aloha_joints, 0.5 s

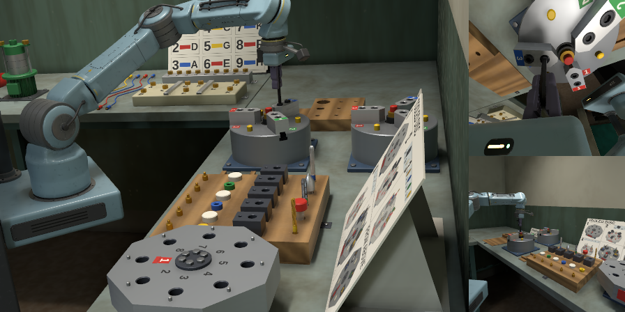R joints -23 65 -89 78 27 116 141, 626 -132 185, 0 1 -100, -81 -58 -1, 7. Torso joints 458. Base. Camera -163 -1643 622, 37 86 -35, 90 -42 -9
[-0.405, 1.129, -1.548, 1.355, 0.465, 2.030, 2.454, 0.10, 0.458, 0.000, 0.000, 0.000]

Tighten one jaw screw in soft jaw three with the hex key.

[-0.400, 1.228, -1.714, 1.343, 0.476, 2.236, 2.738, 0.00, 0.457, 0.000, 0.000, 0.000]
